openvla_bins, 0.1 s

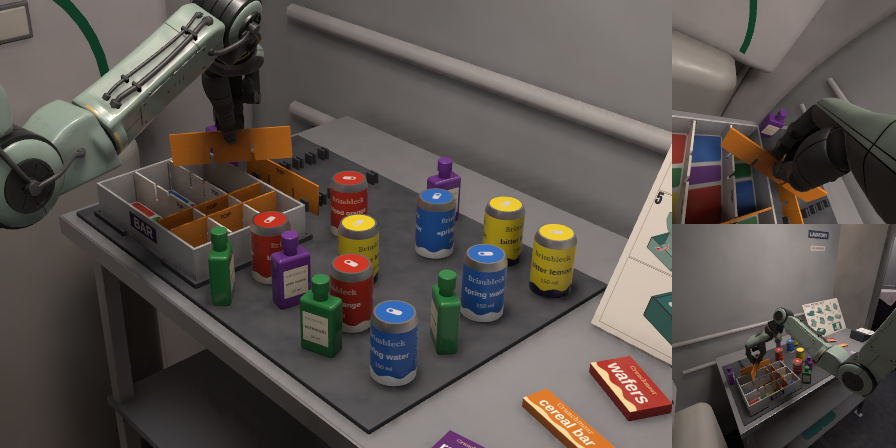R -154 -137 1395, 4 83 56, -8 -56 83, 0, tips 19 49 148, 30 66 150, 8 65 149, -13 52 67. Camera 1556, -1 -87 -49

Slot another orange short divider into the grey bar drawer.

120 129 124 128 110 119 0 128 128 128 128 128 128 128 128 128 128 128 128
